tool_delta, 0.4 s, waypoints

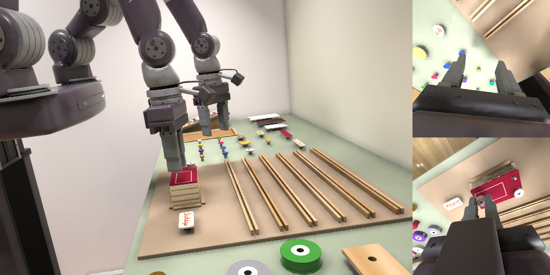R -85 194 615, 1 100 -1, 22 1 98, 17. L 3 188 868, 0 100 0, -73 0 -69, 57. Base. Camera 292, -3 23 97, 99 12 0

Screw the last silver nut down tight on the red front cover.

R533561499499500475483 L499500500500500500500 B500500500
